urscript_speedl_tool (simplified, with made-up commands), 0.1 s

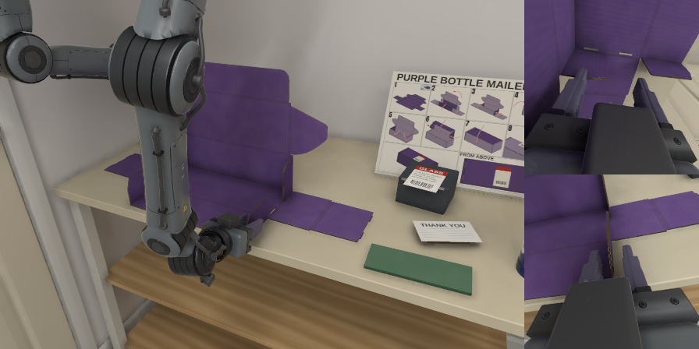R -44 525 745, 46 27 84, 88 0 -48, 32. L -280 446 1064, -5 99 -9, -49 -10 -87, 68. Base. Camera 567, -2 47 88, 100 3 0

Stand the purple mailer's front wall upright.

right: speedl(in_tool([0.000, 0.000, 0.000, 0.00, 0.00, 0.00]), a=5)
right: rq_move(255)
left: speedl(in_tool([0.000, 0.000, 0.000, 0.00, 0.00, 0.00]), a=5)
left: rq_move(70)
set_base([0.000, 0.000, 0.00])
